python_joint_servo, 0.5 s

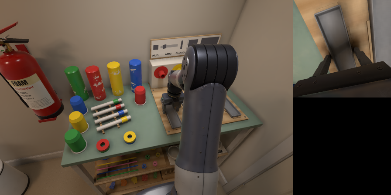R joints 14 38 87 0 55 -14, 507 -107 29, 1 0 -100, 1 -100 0, 70. Torso joints 407. Base. Head -12 44. Camera 21 136 637, 70 -15 -70, -21 -98 0
arm.servo_j([0.238, 0.656, 1.522, 0.003, 0.956, -0.251])
arm.gripper.move(0.070)
torso.move(0.407)
base.move(0.000, 0.000, 0.000)
head.move(-0.210, 0.768)

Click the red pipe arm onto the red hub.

arm.servo_j([0.185, 0.616, 1.508, -0.009, 1.006, -0.108])
base.move(0.000, 0.000, 0.001)
